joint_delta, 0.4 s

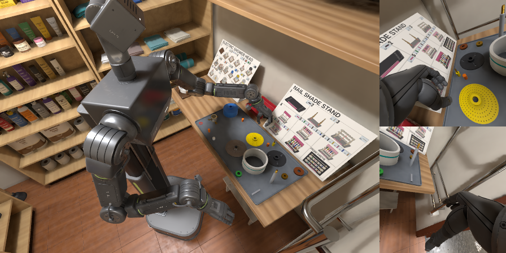R joints -17 18 -9 131 3 -75 19, 382 -199 138, 0 0 -100, 100 0 0, 81, tips 13 -10 103, 18 89 104, 3 90 105, -11 90 102, -24 88 86. L joints 13 34 -7 83 47 -58 -7, 538 334 106, -3 -15 -99, -99 15 1, 24, tips 13 -21 104, 20 -57 105, 5 -57 106, -8 -34 55, -18 -33 50. Torso joints 931. Base. Camera 415 -419 925, -26 60 -75, 96 27 -11

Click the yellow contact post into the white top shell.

R498500500501500501500500t500500500 L683393412233539552335499t500500500i500500500m500500500l500500500 B500500500
